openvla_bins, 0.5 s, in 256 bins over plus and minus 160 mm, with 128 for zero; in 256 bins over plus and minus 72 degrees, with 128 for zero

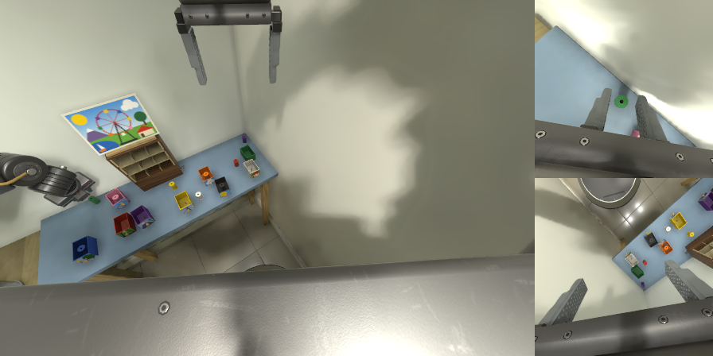R -52 -178 306, 0 55 84, -100 5 -3, 110. L -699 61 674, -48 25 84, 47 -74 49, 35. Base. Camera 671, 0 -55 -84

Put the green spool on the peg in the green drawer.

128 128 128 128 128 128 255 128 128 131 128 127 127 81 128 128 128
